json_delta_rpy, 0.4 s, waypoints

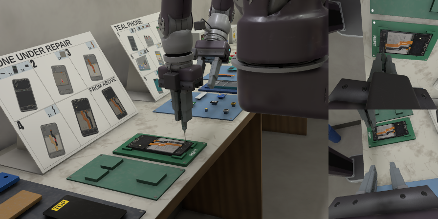R 371 -228 118, 0 67 -75, 100 1 1, 32. L 347 -48 90, 0 0 -100, 100 -9 0, 12. Base. Camera -75 730 428, 49 -80 -34, -87 -49 -9

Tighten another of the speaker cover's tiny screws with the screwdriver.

{"right": {"position": {"x": -0.2, "y": 0.4, "z": -0.2}, "rotation": {"roll": -0.1, "pitch": -0.1, "yaw": 0.4}}, "left": {"position": {"x": 0.4, "y": -0.5, "z": -1.7}, "rotation": {"roll": -0.1, "pitch": -0.5, "yaw": 30.1}, "grip": 0.00}, "base": {"forward": 0.3, "left": 0.4, "turn_left": 0.0}}
